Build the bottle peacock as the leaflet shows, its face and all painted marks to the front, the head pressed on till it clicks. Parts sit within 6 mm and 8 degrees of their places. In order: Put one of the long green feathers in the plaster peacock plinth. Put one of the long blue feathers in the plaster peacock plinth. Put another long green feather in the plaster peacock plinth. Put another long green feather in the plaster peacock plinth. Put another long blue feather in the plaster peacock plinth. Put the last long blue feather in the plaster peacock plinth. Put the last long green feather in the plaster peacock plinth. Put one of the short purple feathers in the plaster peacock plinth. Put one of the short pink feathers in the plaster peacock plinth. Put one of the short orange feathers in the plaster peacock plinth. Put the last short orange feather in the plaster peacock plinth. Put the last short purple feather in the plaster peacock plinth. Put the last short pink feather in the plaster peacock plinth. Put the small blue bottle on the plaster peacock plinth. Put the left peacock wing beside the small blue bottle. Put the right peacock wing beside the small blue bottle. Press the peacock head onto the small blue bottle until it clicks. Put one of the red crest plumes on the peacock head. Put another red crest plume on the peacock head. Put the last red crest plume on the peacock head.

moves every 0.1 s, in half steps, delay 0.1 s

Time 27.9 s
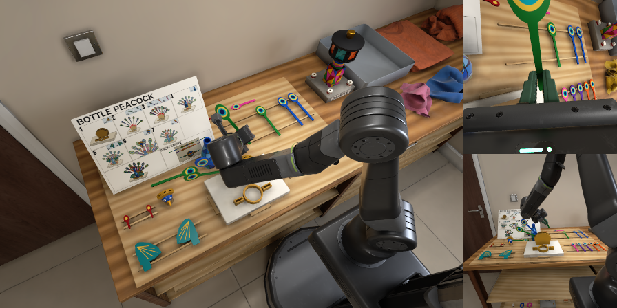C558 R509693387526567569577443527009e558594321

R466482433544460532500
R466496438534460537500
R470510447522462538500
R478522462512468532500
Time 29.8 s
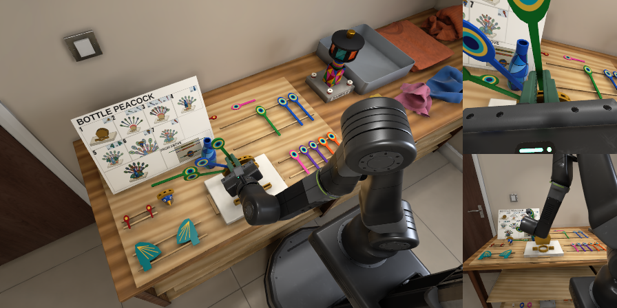C558 R498694366466532588583466545009e557594315

R509520505
R510522506
R509522505
R507518504
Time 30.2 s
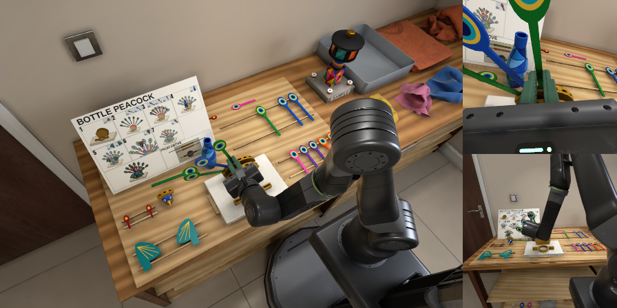C558 R499699367465532588583466545009e553596316

R506512501
R504506500
hold
R503502502
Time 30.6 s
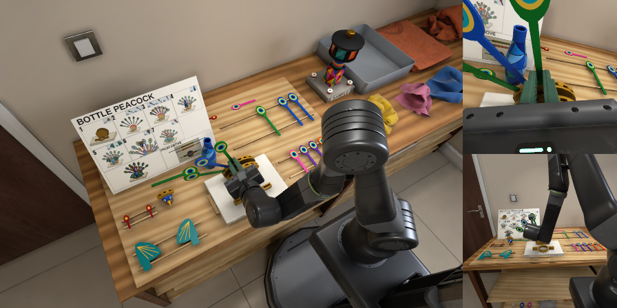C558 R500702367465531588583466545009e550598317

hold
R502500501500500500500
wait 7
R502498501500500500514
hold
hold
hold
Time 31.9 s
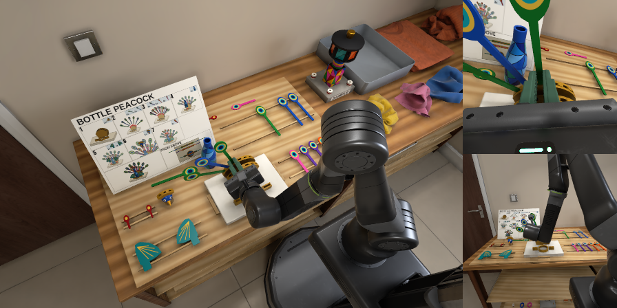C558 R500702367465531588583466545009e550598317

hold
hold
R503500499
R508496490
R516488475500500496500
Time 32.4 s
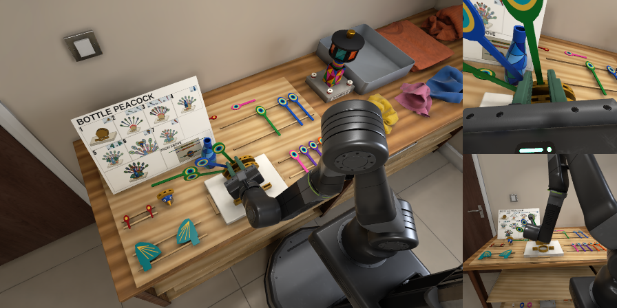C558 R500702367465531588583466545023e550598317

R536472477503506483500
R557452493506516469500
R567442519504528461500
R571440544495540460509
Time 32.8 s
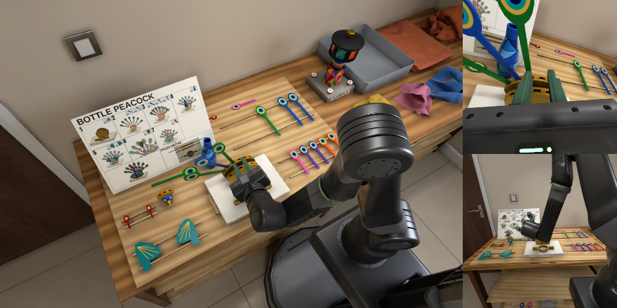C558 R507696363474533591580454539023e557593311

R570446564482548462500
R564456575472552468500
R556468580464550475500
R548476582457548483500
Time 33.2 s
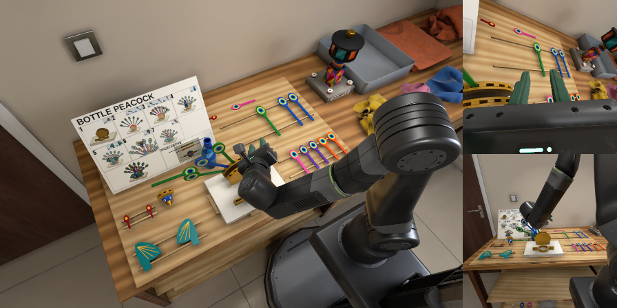C558 R520685374510543590575437522030e569588313

R541484587453546490500
R534492590448544494500
R530500594444538501500
R526510597442532506500
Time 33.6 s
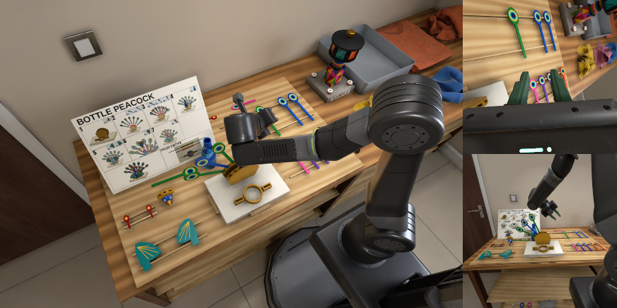C558 R530681395546569555574436518032e569589325

R522522600441524511500
R518532599441518515500
R515544596441510520500
R514556590443504523500
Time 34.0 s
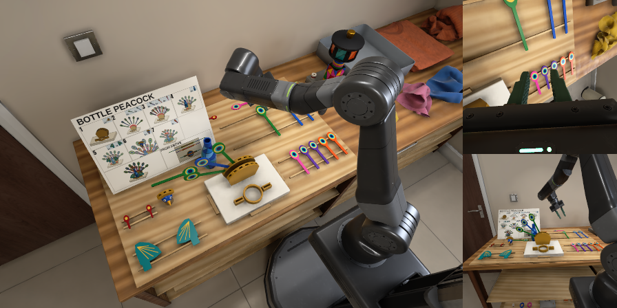C558 R534685414548586515582450528032e562599347

R514566581447500525500
R514572570449496526500
R512564548457492524500
R508550523469492519500
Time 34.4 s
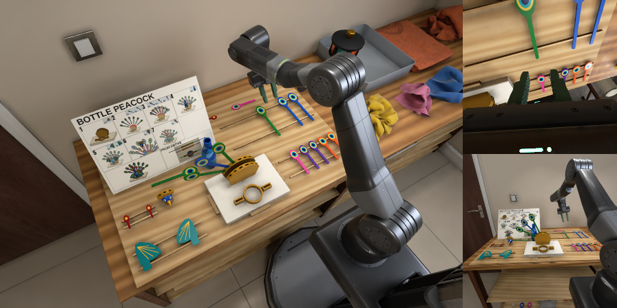C558 R538700435530590469589485543032e559618374

R504528505482496511500
R503510499494498503500
hold
hold
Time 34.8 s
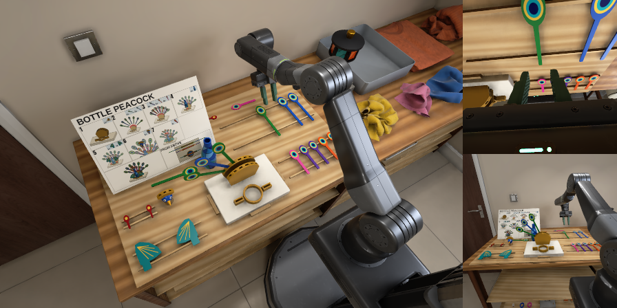C558 R539708438524586456588500547032e560627383

hold
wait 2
R499498497
hold
hold
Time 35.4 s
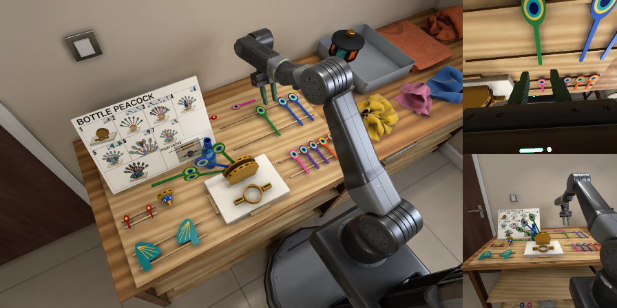C558 R539707438524586456588500547032e559627383

hold
R507514488500500500489
R512534479
R517554470
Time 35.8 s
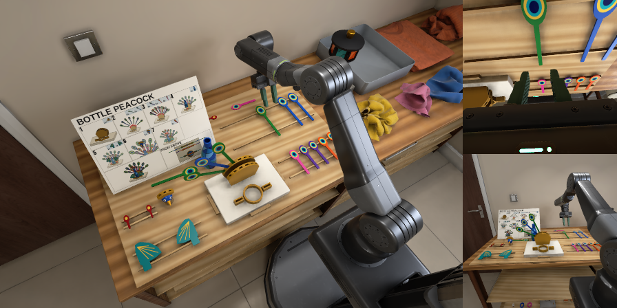C558 R539710436524586456588500547032e559627383

R518568464
R520570461
R520566465
R516550472
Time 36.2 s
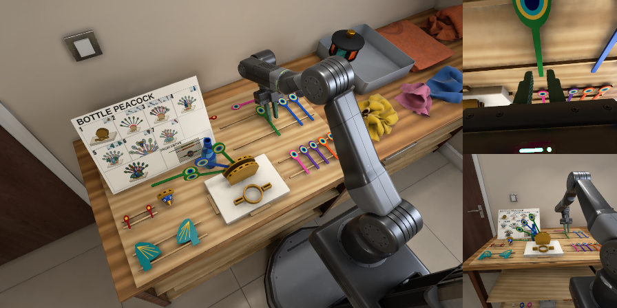C558 R543725429524586456588500548021e559626382

R511534481
R506516490
hold
hold
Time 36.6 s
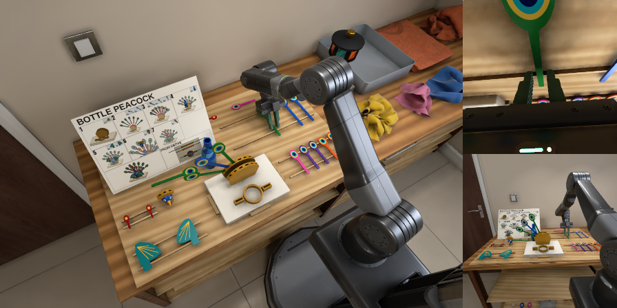C558 R545731426524586456588500548021e559626382

hold
R501498498502500501479
hold
hold
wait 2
